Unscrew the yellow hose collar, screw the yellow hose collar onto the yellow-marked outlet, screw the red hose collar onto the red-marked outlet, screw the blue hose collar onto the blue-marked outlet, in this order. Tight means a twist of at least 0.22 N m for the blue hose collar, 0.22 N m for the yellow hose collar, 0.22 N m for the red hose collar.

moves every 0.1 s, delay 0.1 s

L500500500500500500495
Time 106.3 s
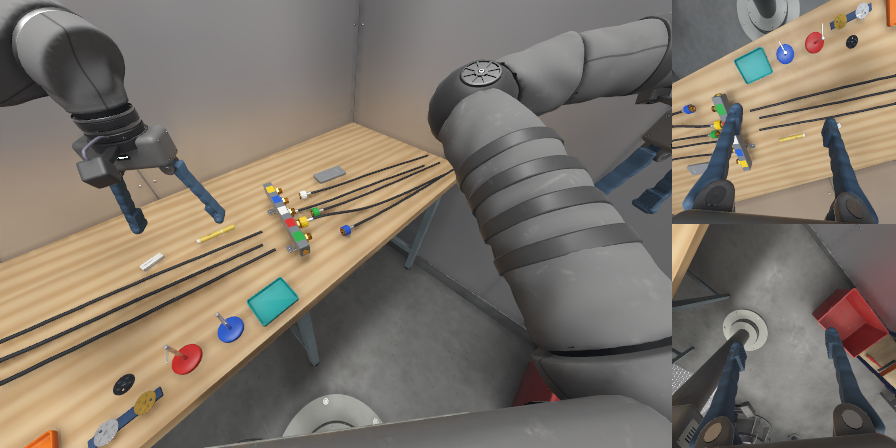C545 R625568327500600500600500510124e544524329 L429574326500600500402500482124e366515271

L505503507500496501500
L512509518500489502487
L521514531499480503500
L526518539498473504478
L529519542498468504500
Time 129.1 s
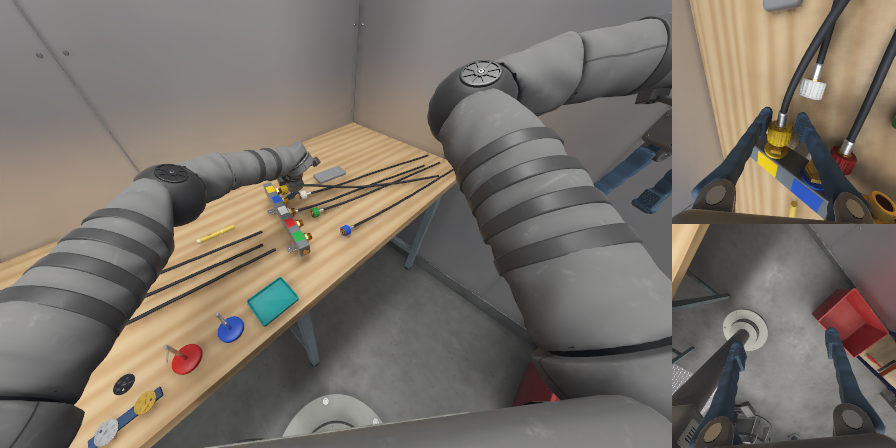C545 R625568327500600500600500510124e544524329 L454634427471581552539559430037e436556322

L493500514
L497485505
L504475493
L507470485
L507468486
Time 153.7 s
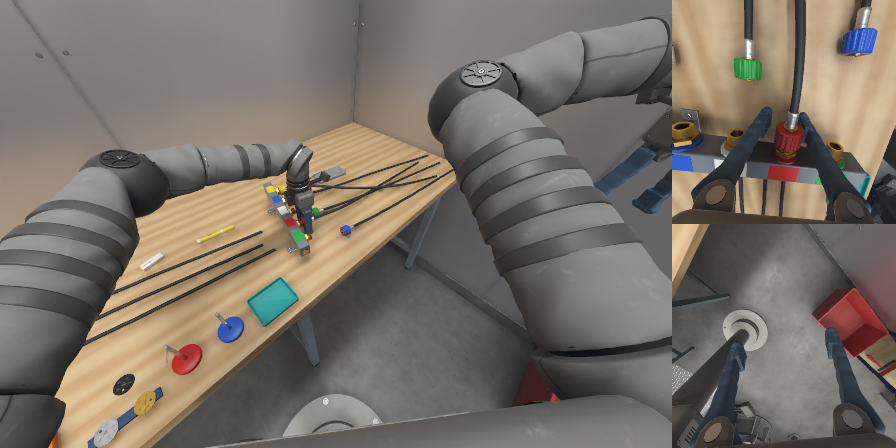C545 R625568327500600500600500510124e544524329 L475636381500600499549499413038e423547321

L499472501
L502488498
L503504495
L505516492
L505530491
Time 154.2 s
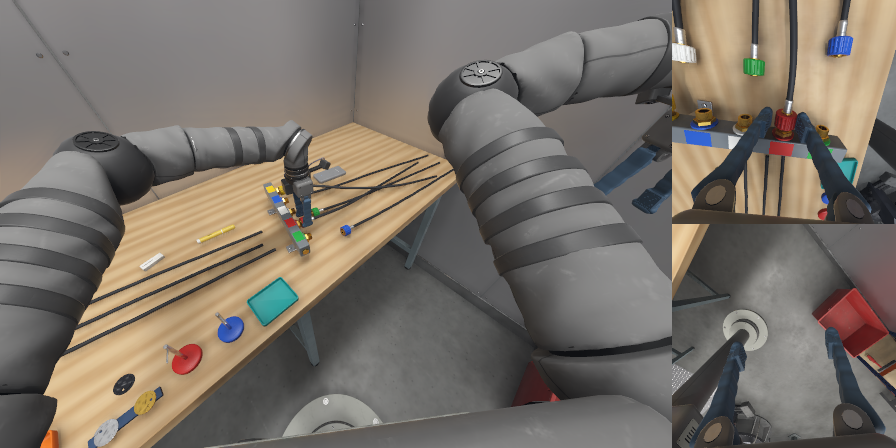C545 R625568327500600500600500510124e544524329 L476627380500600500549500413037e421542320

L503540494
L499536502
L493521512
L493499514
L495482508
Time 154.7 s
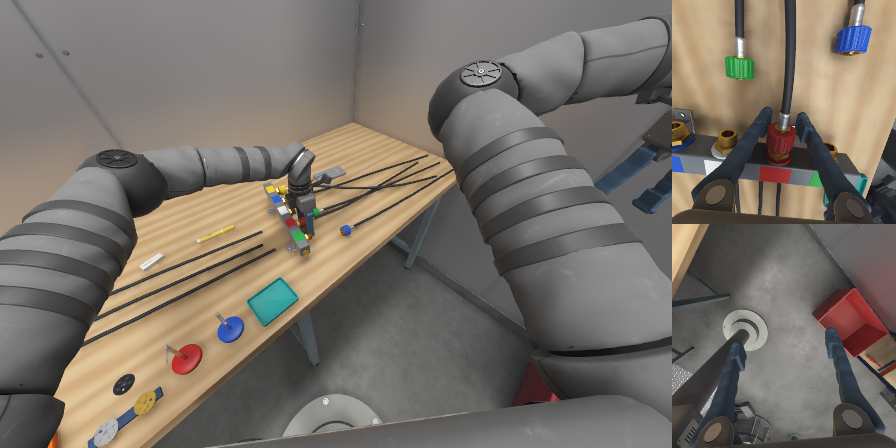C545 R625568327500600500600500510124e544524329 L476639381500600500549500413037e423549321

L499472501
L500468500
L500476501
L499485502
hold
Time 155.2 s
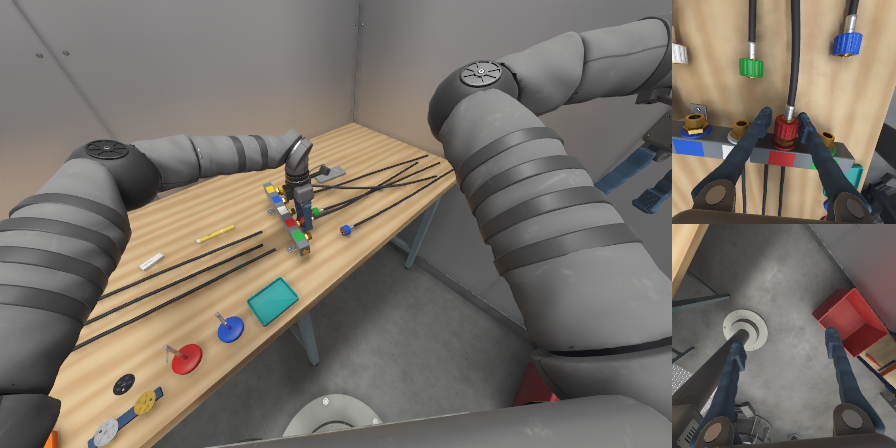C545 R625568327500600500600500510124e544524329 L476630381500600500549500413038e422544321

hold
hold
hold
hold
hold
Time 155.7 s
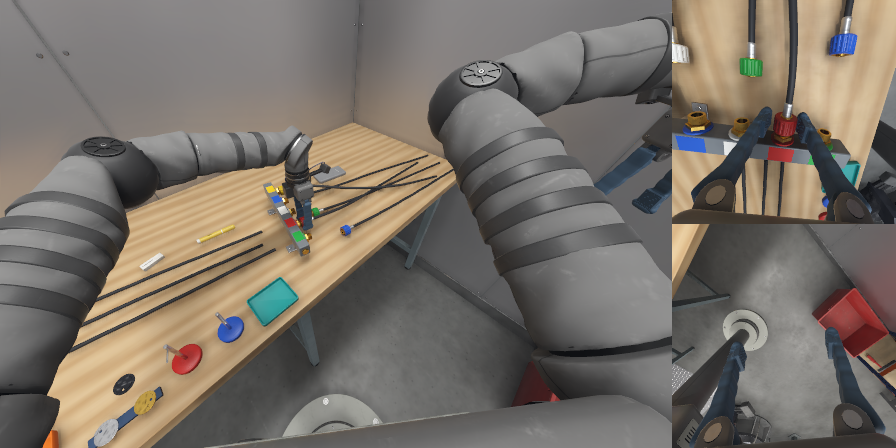C545 R625568327500600500600500510124e544524329 L476629381501600499549499413039e422543321

L501497499
L504499494
L505506493
L505516492
L503524494
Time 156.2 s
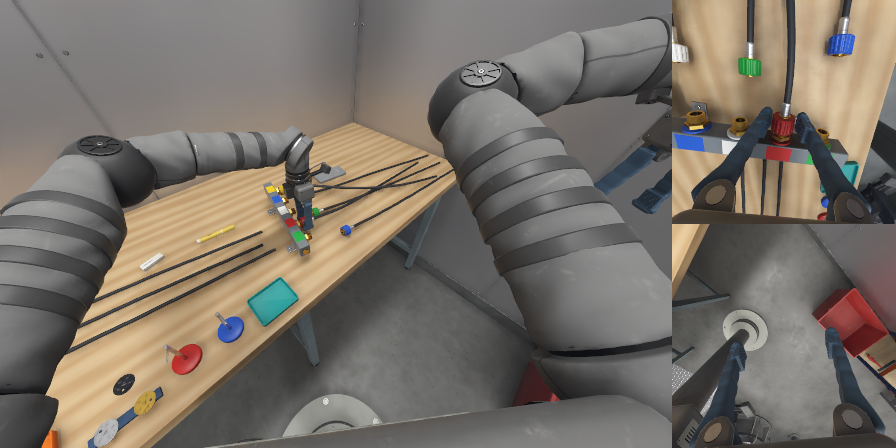C545 R625568327500600500600500510124e544524329 L476629380500600500549500413038e421543320

L503527495
L498520504
L493510512
L493492513
L495475507
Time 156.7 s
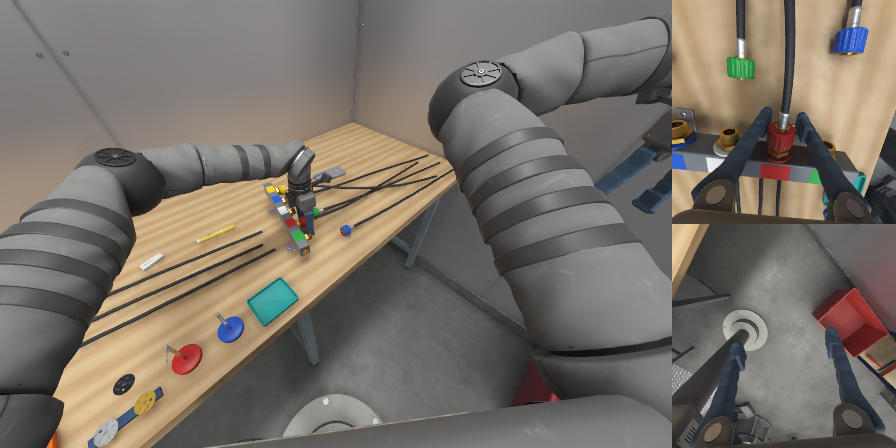C545 R625568327500600500600500510124e544524329 L476637380500600500549500413037e422548321

L498465504
L497462505
L499475501
L501490498
L503505494
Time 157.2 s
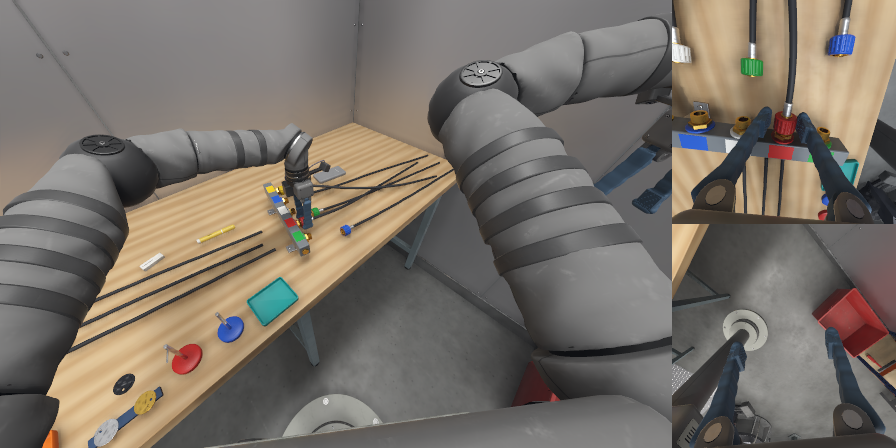C545 R625568327500600500600500510124e544524329 L476626381500600500549499413038e422541320

L505516491
L505527491
L504535494
L499532502
L494517512
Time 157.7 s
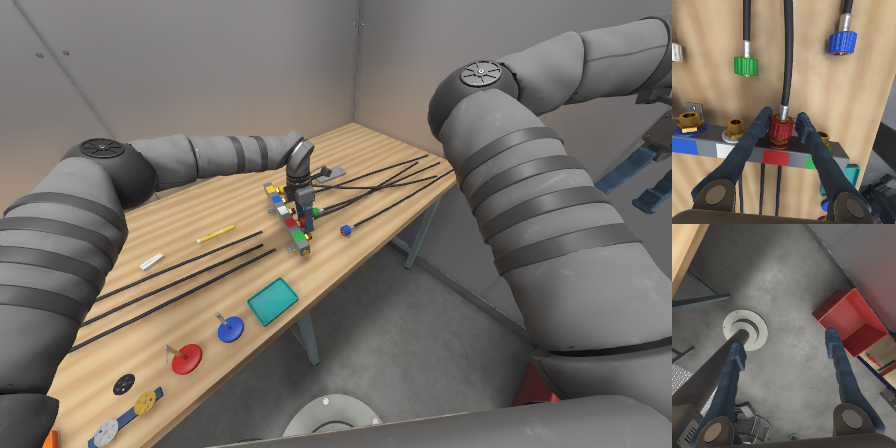C545 R625568327500600500600500510124e544524329 L477634379500600500549500413038e422547321

L493494513
L496475507
L498464504
L497462505
L499475501
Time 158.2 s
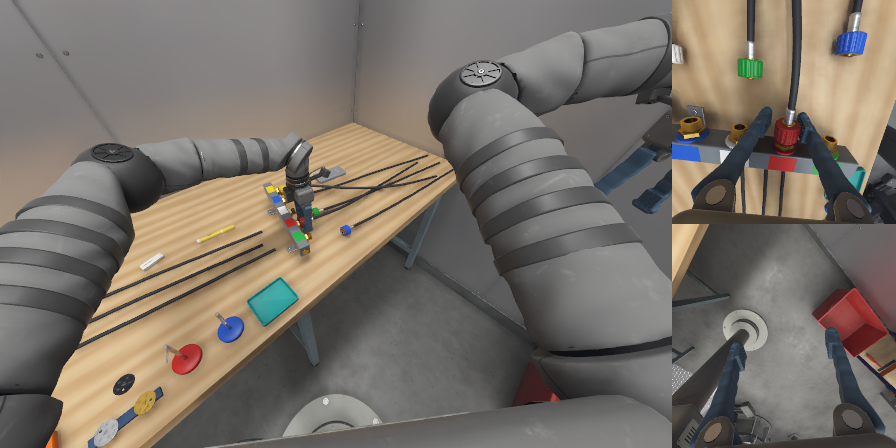C545 R625568327500600500600500510124e544524329 L476630381500600499549499413039e422543321

L501490498
L504505493
L506516490
L506527489
L504535493
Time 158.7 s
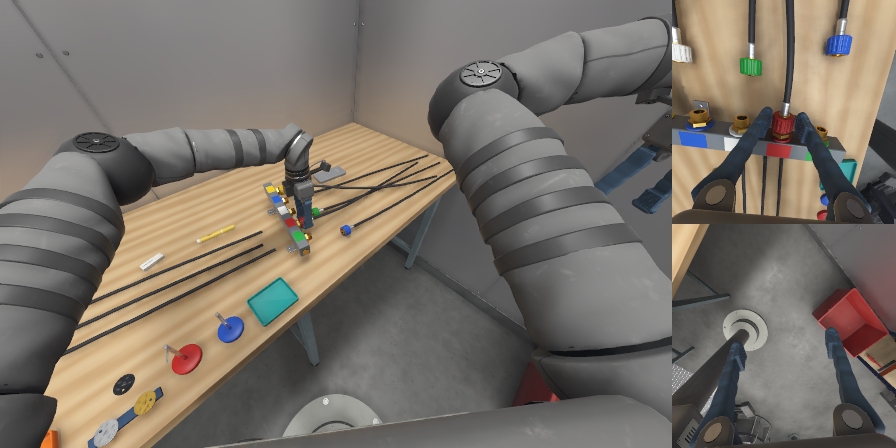C545 R625568327500600500600500510124e544524329 L476629380500600501549501413038e421543320

L499531502
L493518514
L492500515
L494485510
L498476503
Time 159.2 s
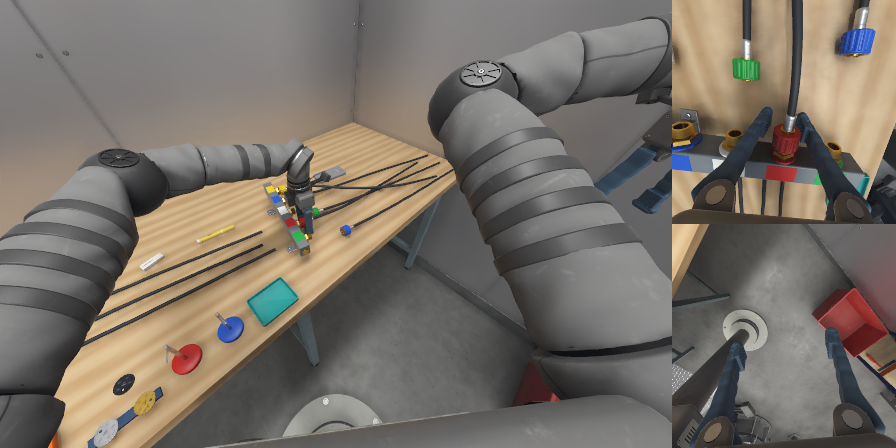C545 R625568327500600500600500510124e544524329 L475637382500600499549499413038e423548321

L499471501
L502476495
L505484490
L506499488
L506512490
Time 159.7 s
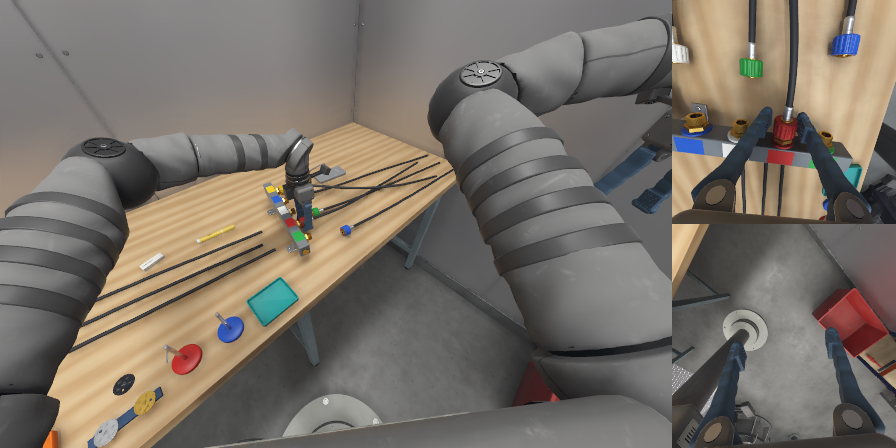C545 R625568327500600500600500510124e544524329 L476629380500600501549500413038e421543320

L505523492
L504528493
L498523503
L492516513
L492499515
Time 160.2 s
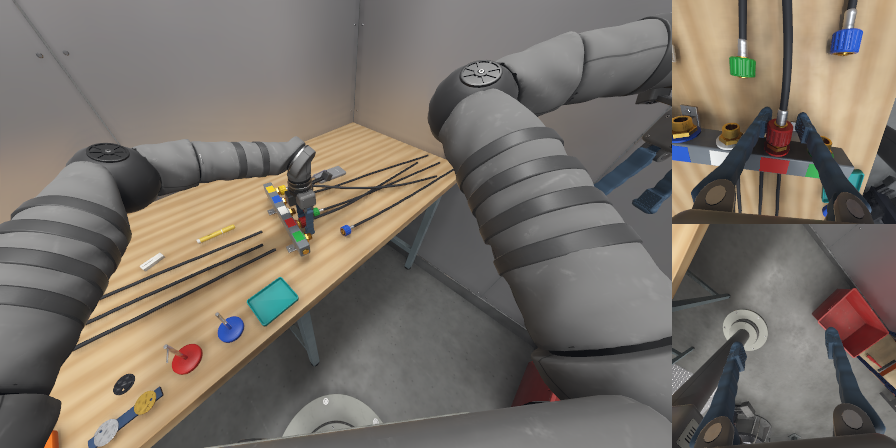C545 R625568327500600500600500510124e544524329 L477636379500600501549501413037e422546321

L494485510
L498476503
L499471501
L502474495
L506482489
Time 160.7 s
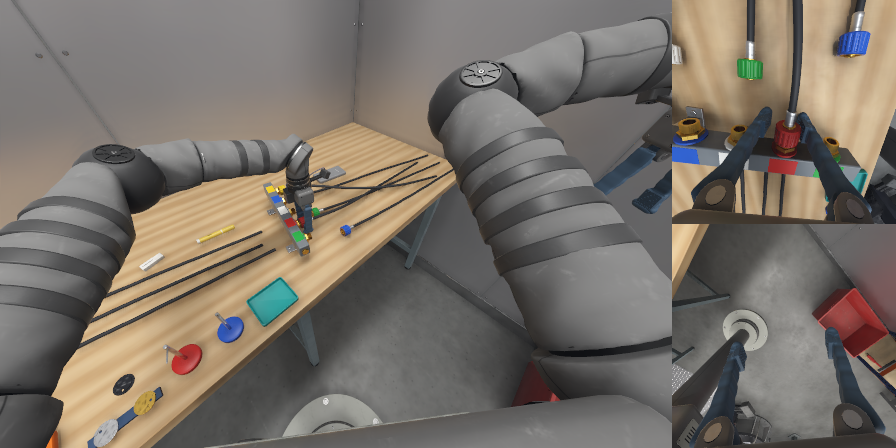C545 R625568327500600500600500510124e544524329 L476632381500600500549500413038e422544321

L506498488
L506512490
L505523492
L504529493
L498523504
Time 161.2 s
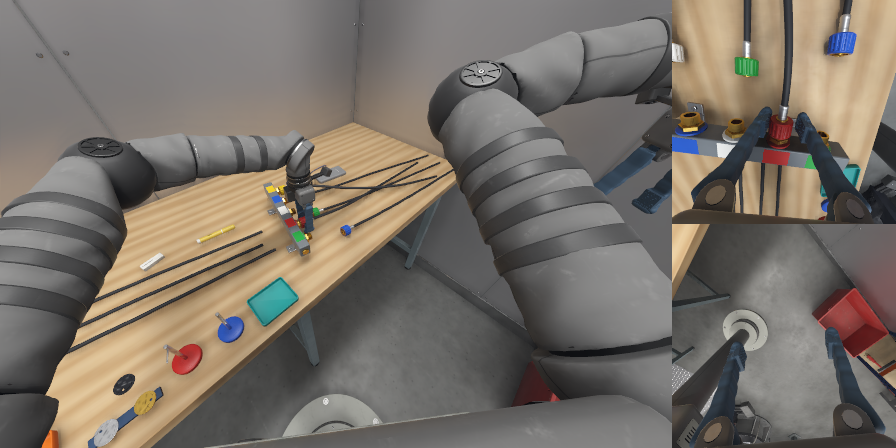C545 R625568327500600500600500510124e544524329 L477633379500600501549501413038e421545320

L492514513
L491499515
L494486510
L498478503
L499473503
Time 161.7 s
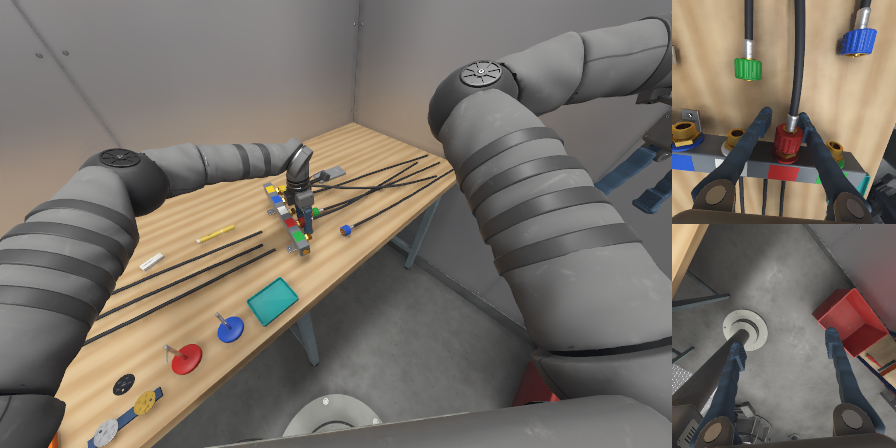C545 R625568327500600500600500510124e544524329 L475636382500600499549499413038e423548321

L498476503
hold
hold
hold
hold
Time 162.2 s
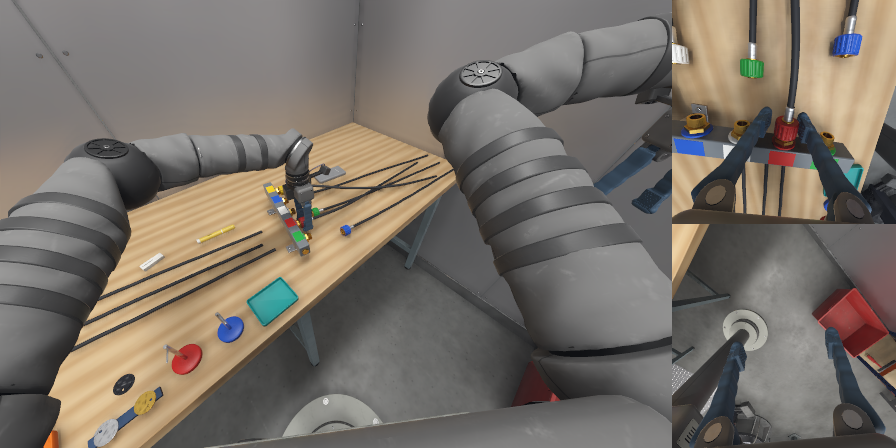C545 R625568327500600500600500510124e544524329 L476631381500600500549500413039e422544321

L498497501510500506500
L500499499519500511461e492486497
L500500498518500510500e493487497
L501501498511500506500
hold
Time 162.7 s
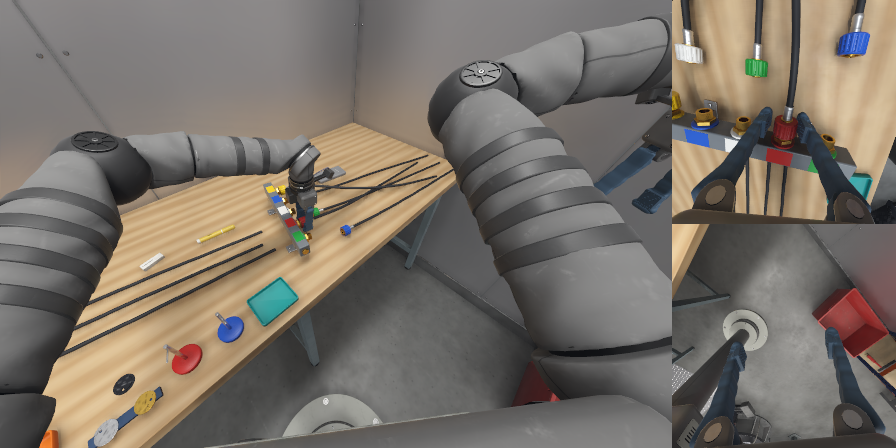C545 R625568327500600500600500510124e544524329 L475631381492599514548516414037e420541320

L500499501
hold
hold
L501499500495500497500
L501499499490500494500
L501499499485500491500
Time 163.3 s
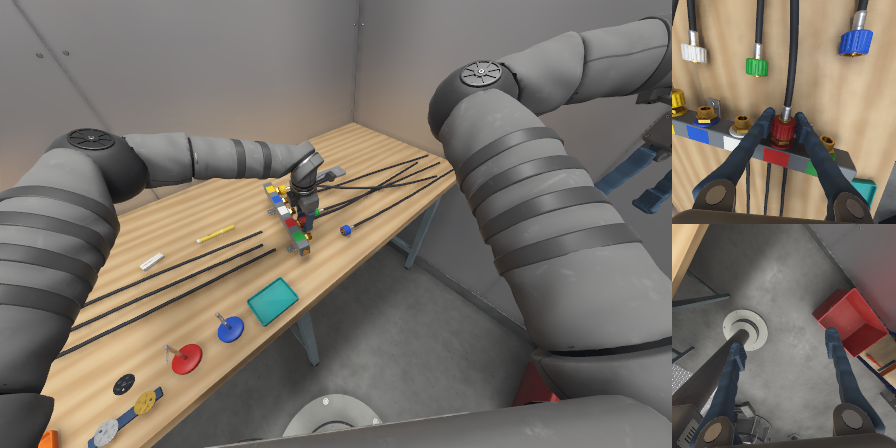C545 R625568327500600500600500510124e544524329 L476631381491598515548518414029e420541320

L502498498483500490500
L502497498483500490500
L502496498483500490500
L502495499485500491500
L502494499487500492500
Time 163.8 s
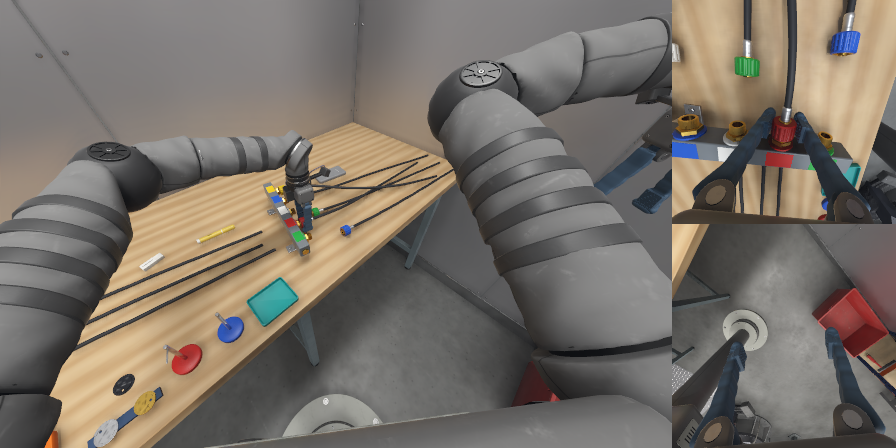C545 R625568327500600500600500510124e544524329 L476632380504600493549492413027e424547321

L501493500491500494500
hold
hold
hold
hold
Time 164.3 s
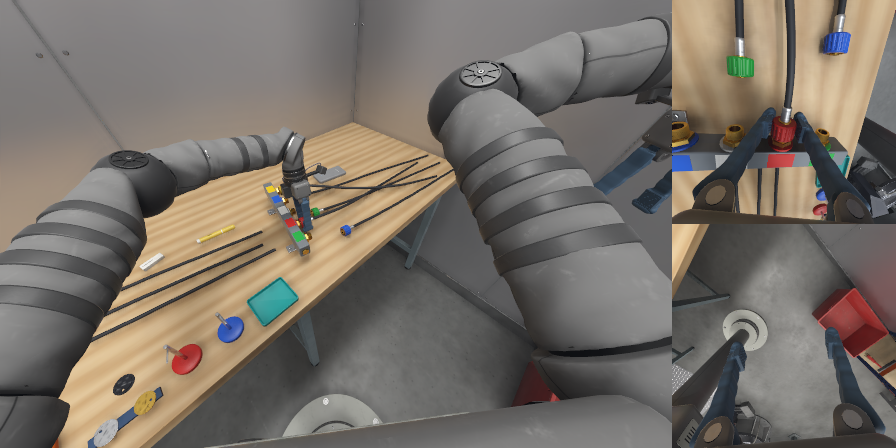C545 R625568327500600500600500510124e544524329 L476632379509598484548482414027e426549322

L500500500500500500500
hold
hold
hold
hold
hold
hold
hold
L500500500500500500515
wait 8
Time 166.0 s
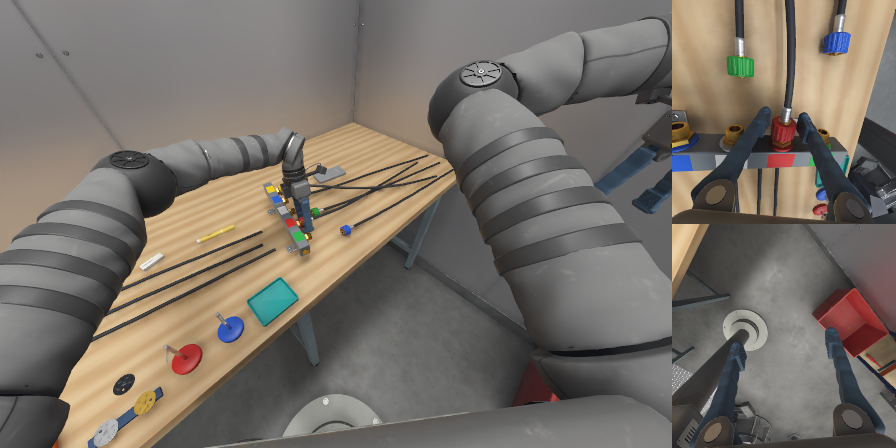C545 R625568327500600500600500510124e544524329 L476632379509598484548482414042e426549322

L499491501499500500500
L498478504499500499500
L497465507
L497458508
L503458507500500500500
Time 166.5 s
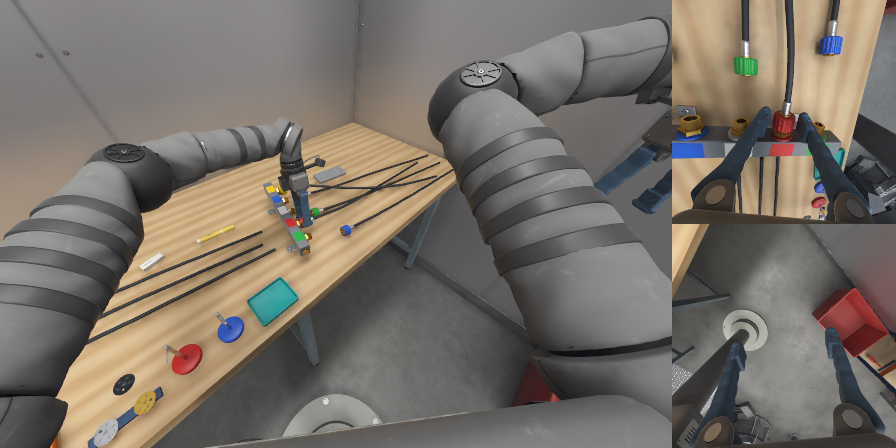C545 R625568327500600500600500510124e544524329 L476623381510598484548481414042e426544321

L514462505501499501495
L528475503503498503500
L542490500506496505492
L551503497508494506500
L556511496510493507494
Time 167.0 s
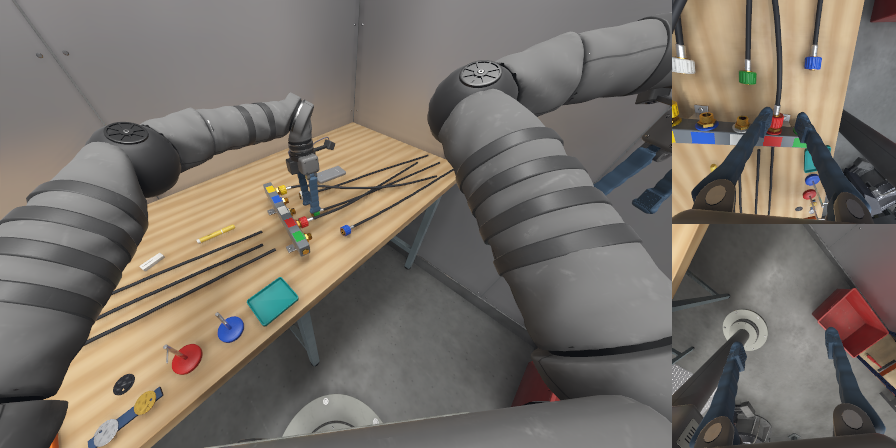C545 R625568327500600500600500510124e544524329 L485614382507599488551486415034e432539322

L556514495510492506500
L556515495510493506500
L549513496508495504500
L540510497506497503500
L527507498
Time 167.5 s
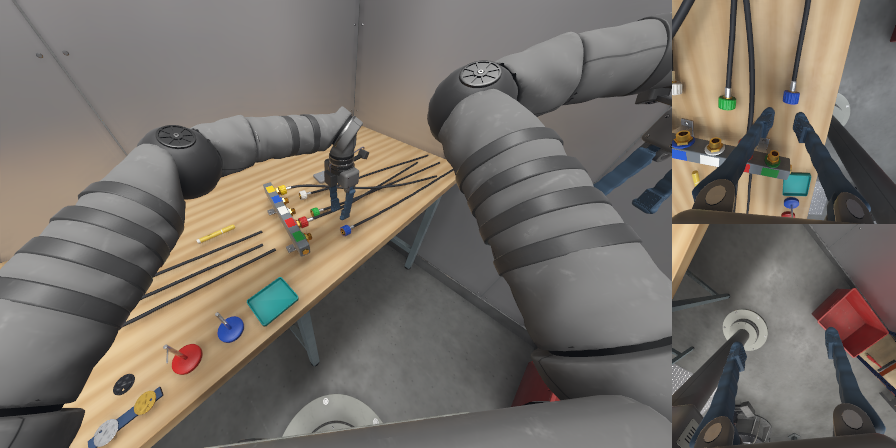C545 R625568327500600500600500510124e544524329 L506619380499600501559501419031e447540322

hold
hold
L502500500
hold
hold
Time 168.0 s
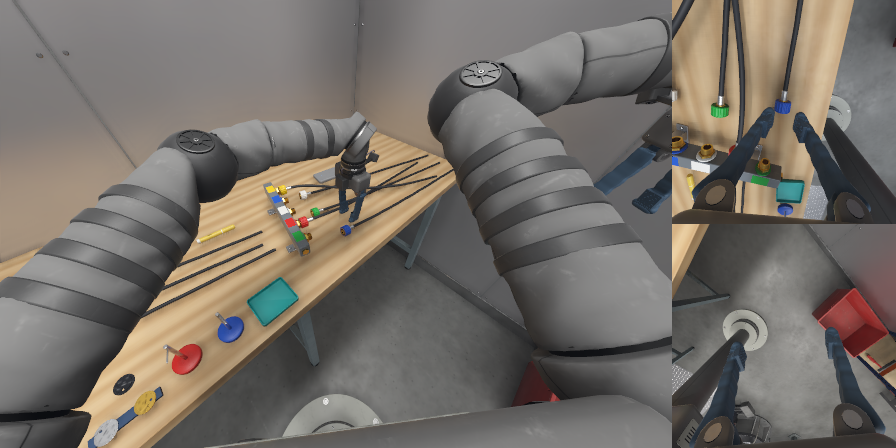C545 R625568327500600500600500510124e544524329 L511620380498600503560503420031e453541321

hold
L508509506502499501492
L514520512503499503500
L517533514504499504500
L514541514505499504500
L508541510
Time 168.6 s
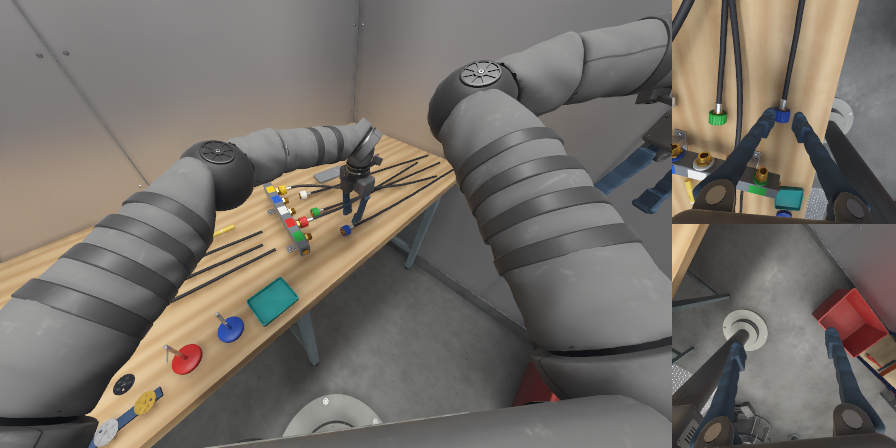C545 R625568327500600500600500510124e544524329 L515625383496600505560506421023e460546320

L503537507
L500529504
L499521503
L500513501
hold
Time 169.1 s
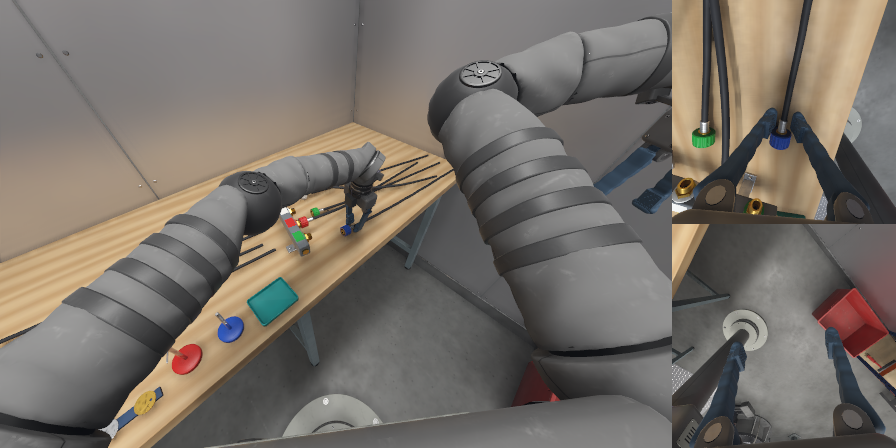C545 R625568327500600500600500510124e544524329 L517640385494599508561510421023e468556318

hold
L500501500500500500477
hold
hold
hold
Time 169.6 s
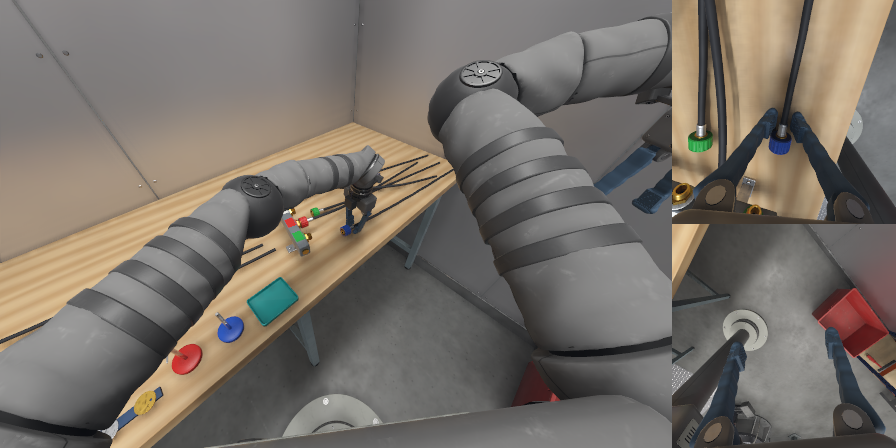C545 R625568327500600500600500510124e544524329 L517641386494599508561510421014e468557318

hold
hold
L500488500
L500474500
L499457501
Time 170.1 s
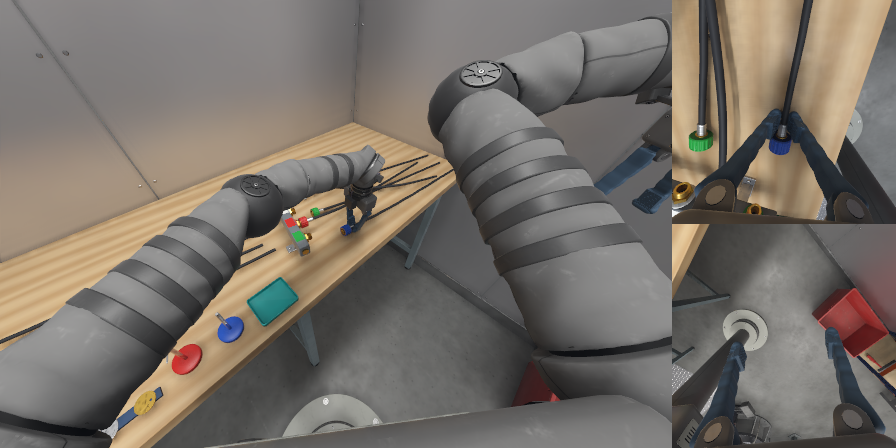C545 R625568327500600500600500510124e544524329 L517638386494599508561510421011e467555319

L497446502
L486448511502501501500
L472458521505502502500
L458474532509504504500
L450487538513505505500
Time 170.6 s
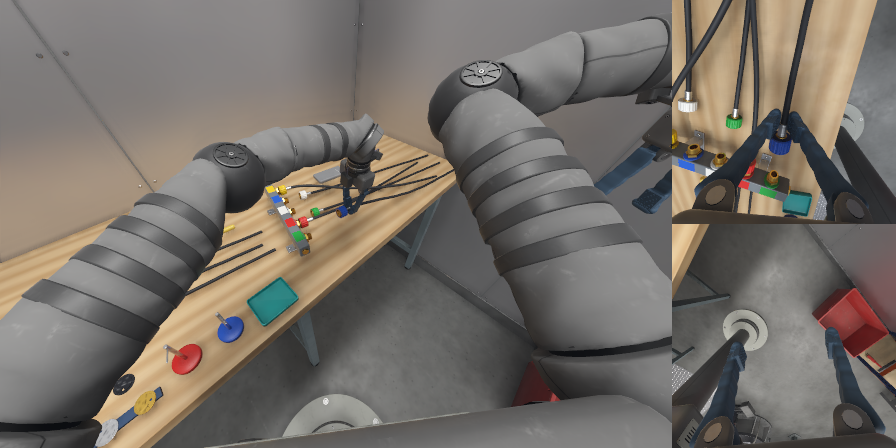C545 R625568327500600500600500510124e544524329 L511621390493599512560514421011e463545320

L446494542515506506500
L445497543517507506500
L445498544517507506500
L445499543517507506500
L447507539514506505500
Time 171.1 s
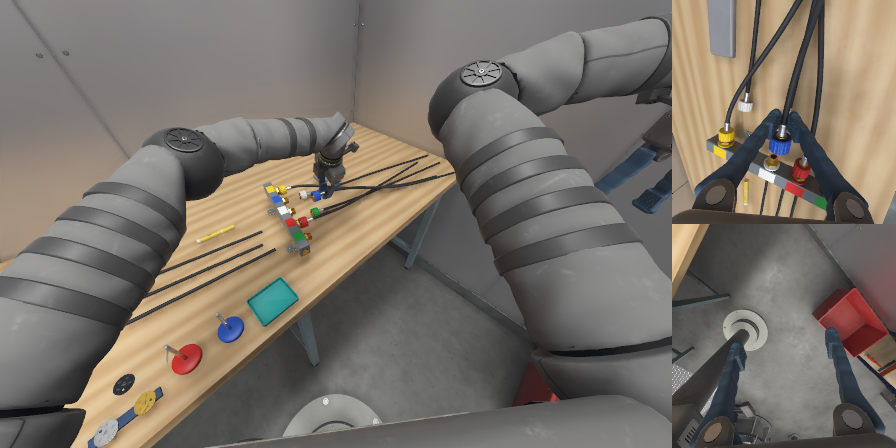C545 R625568327500600500600500510124e544524329 L488619409486593535550537422011e445540322

L451515533511505504500
L461525520507503502500
L473528508
L481524498
L486515494
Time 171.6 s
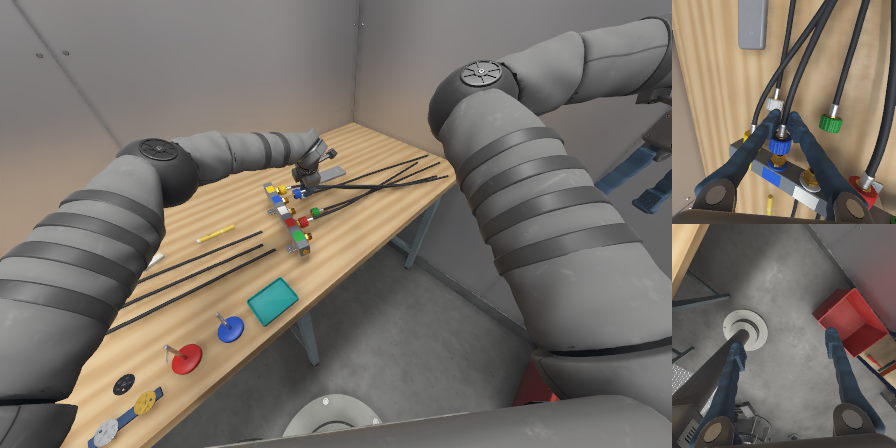C545 R625568327500600500600500510124e544524329 L473626416485588545545546424011e437544322

L490507495
hold
hold
hold
hold
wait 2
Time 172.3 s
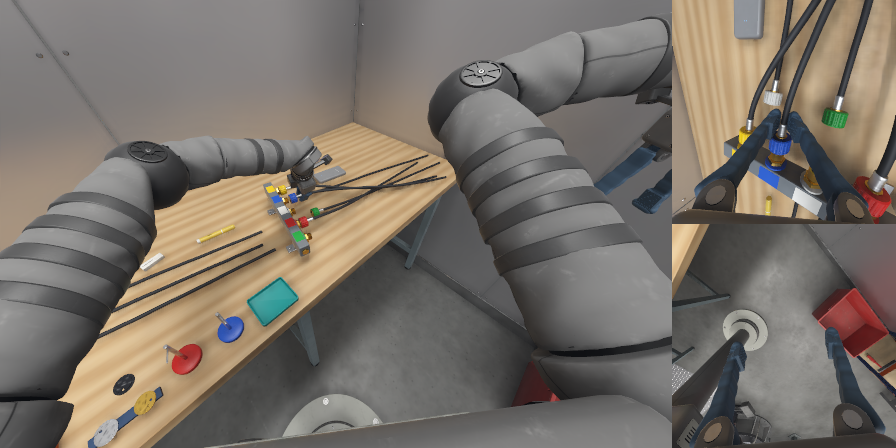C545 R625568327500600500600500510124e544524329 L470629415485588545545547424011e432545322

L499499499
L498499499501501500500
L496499498
L495500498
L495500498500500500500
L495500499
L495500499
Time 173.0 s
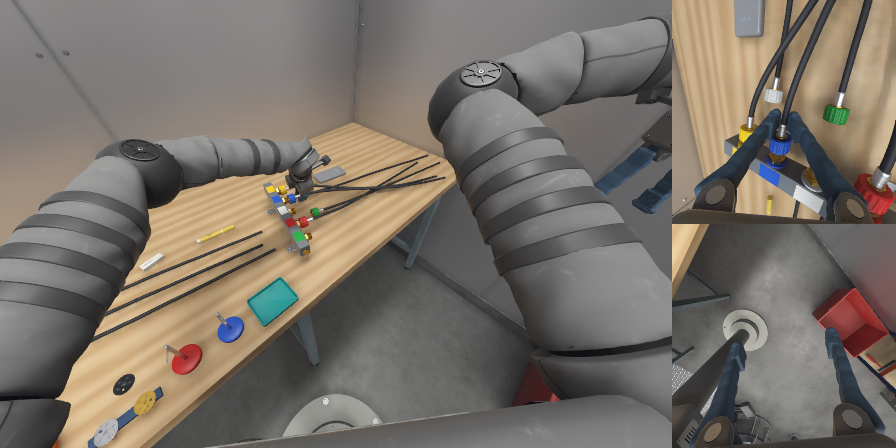C545 R625568327500600500600500510124e544524329 L469629414486588546544547424011e430545322

L495499498
L496499499
hold
hold
hold
L498498499493500497500
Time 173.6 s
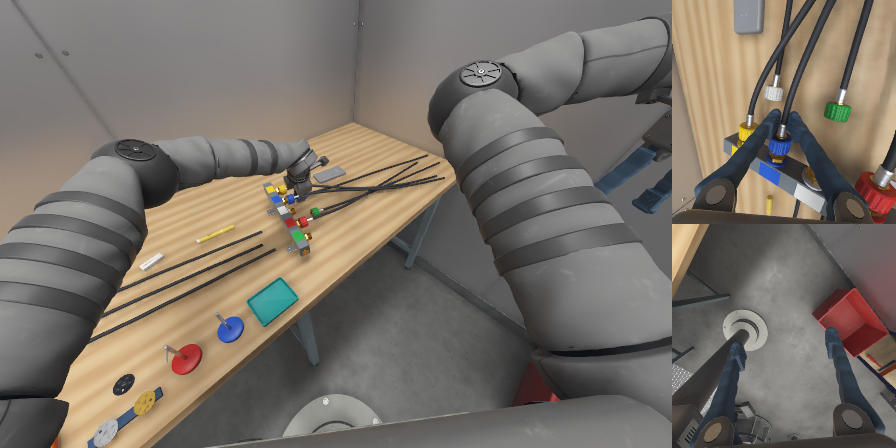C545 R625568327500600500600500510124e544524329 L468629414486588546544547424011e429544322

L499498498486500493500
L499498498481500490500
L500498498481500489530
L500498498486500491500
L500498499
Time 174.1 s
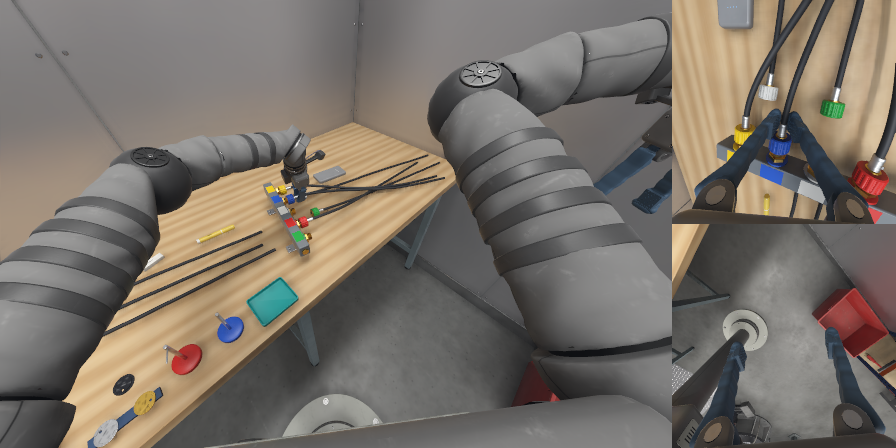C545 R625568327500600500600500510124e544524329 L468630414494595530547529417011e433549322

hold
hold
L501501500
L498501498499499501500
L485503492497499505500
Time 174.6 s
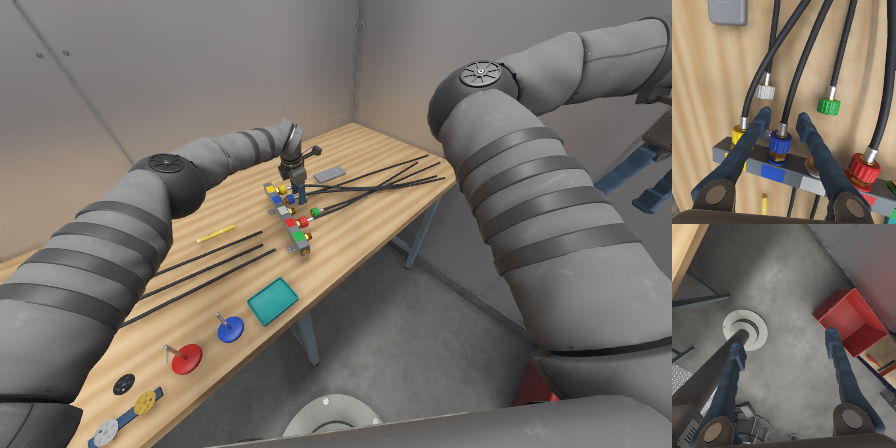C545 R625568327500600500600500510124e544524329 L468629413499597523549521415041e437551323

L473504485495499509496
L474500482495499509500
L486498485
L496505491
L499517495
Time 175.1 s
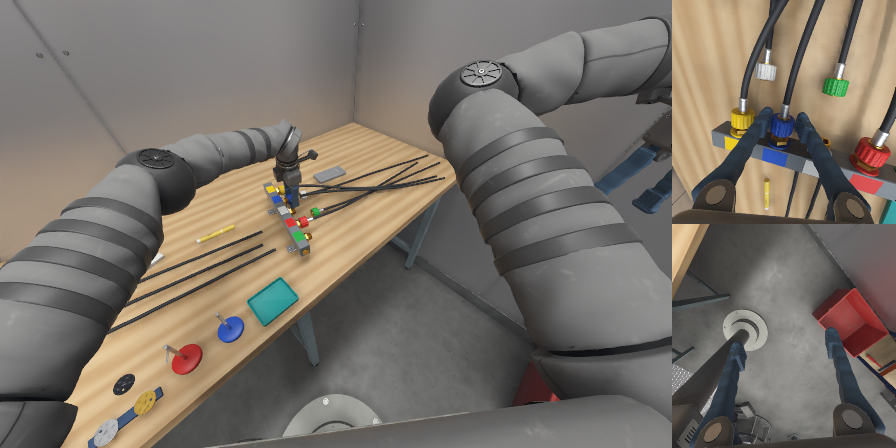C545 R625568327500600500600500510124e544524329 L461629409490598519548522415038e433548322

L499528497
L499532500
L495523508
L492509514
L494487511
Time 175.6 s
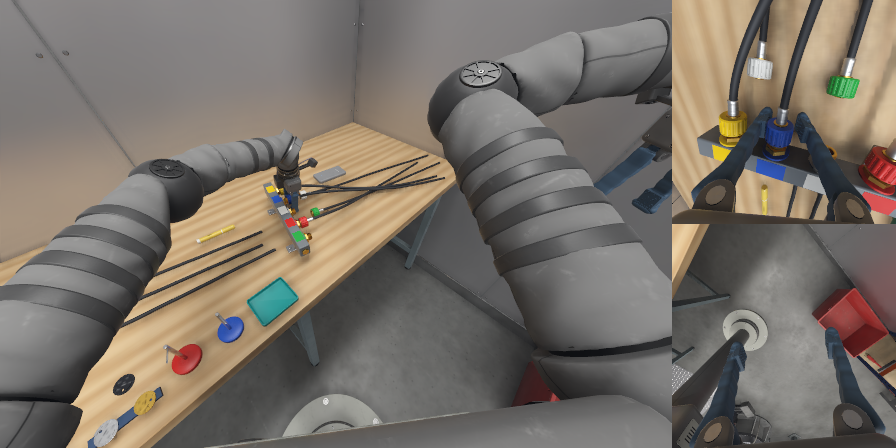C545 R625568327500600500600500510124e544524329 L460638410489598518548521415037e438555323

L499471502
L502460497
L502458497
L503472496
L503489495
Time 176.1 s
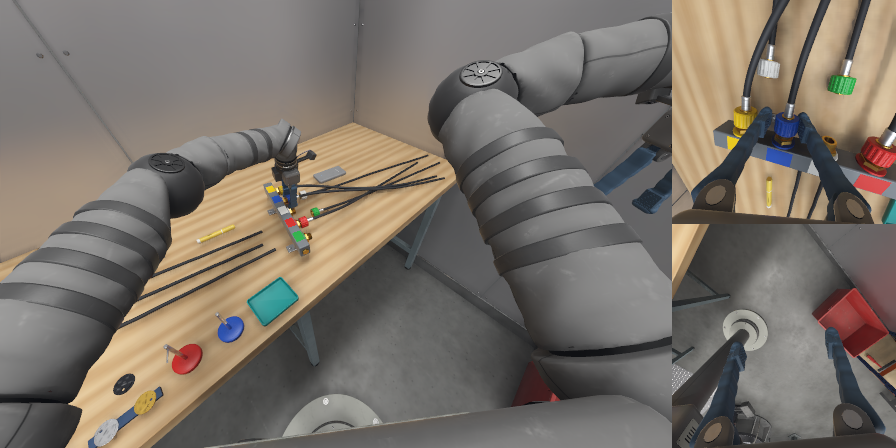C545 R625568327500600500600500510124e544524329 L460628409489598517548520414039e435547323

L503505495
L504518494
L502531497
L500541501
L495536508
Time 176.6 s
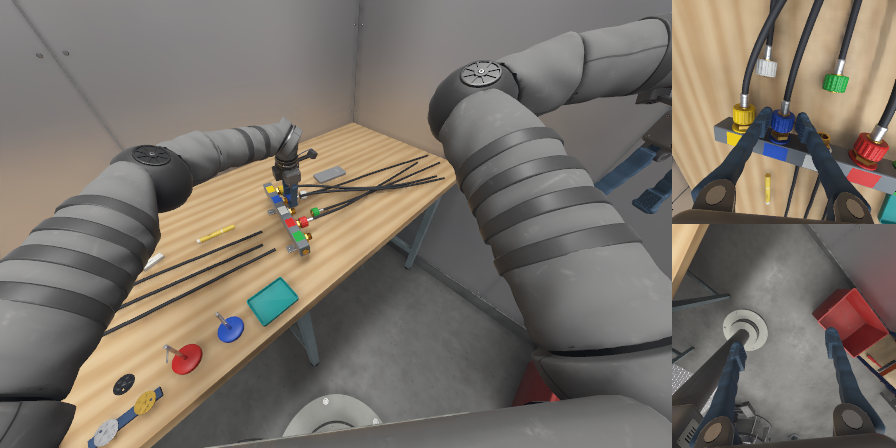C545 R625568327500600500600500510124e544524329 L460629409489598519548522415038e433548322

L492517515
L494491511
L499472502
L502461497
L501459497
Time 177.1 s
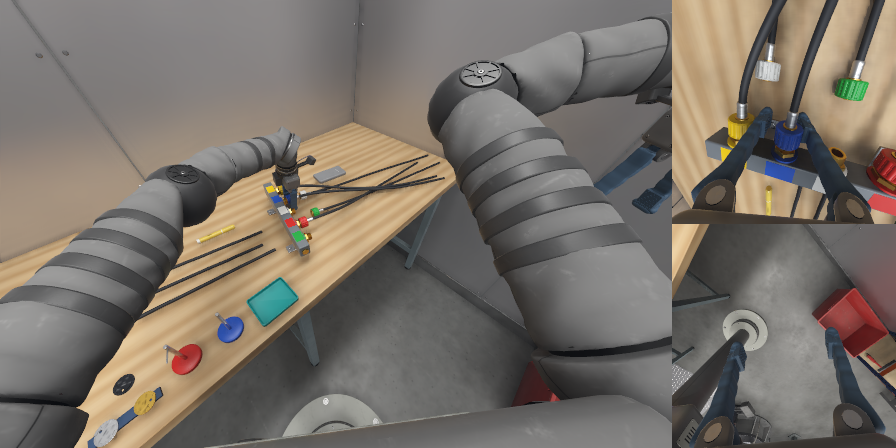C545 R625568327500600500600500510124e544524329 L459633411490598518548520415038e437551323

L502473496
L503488495
L502504495
L503517494
L501531496
